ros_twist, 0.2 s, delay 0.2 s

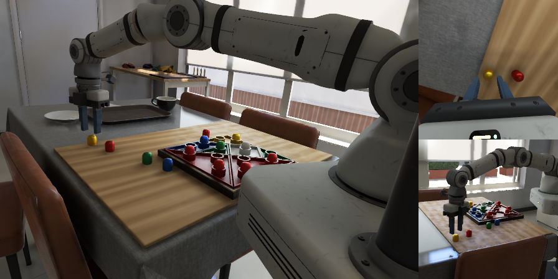R 655 472 65, 1 0 -100, -64 -76 0, 39. Camera -200 398 321, 89 -33 -32, -32 -94 9

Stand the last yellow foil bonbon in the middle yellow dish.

twist: {linear: {x: -0.001, y: 0.000, z: -0.066}, angular: {x: 0.00, y: 0.00, z: 0.00}}
gripper: {position: 0.039}
